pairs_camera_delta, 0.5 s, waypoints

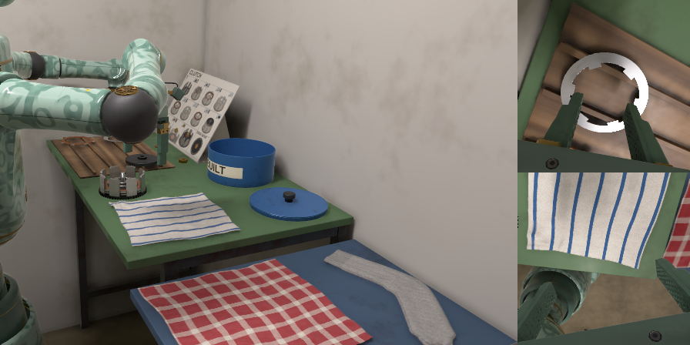R -261 -44 1166, -7 94 32, 77 25 -58, 110. L -518 -162 1884, -6 95 32, 71 27 -65, 45. Base. Camera 537, 7 -94 -32

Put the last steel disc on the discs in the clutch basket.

R: position x=+0 y=+0 z=+0 | L: position x=+1 y=+11 z=+2 rotation rx=+0.0 ry=+0.2 rz=+0.3 | base forward=+0 left=+0 turn_left=+0.0
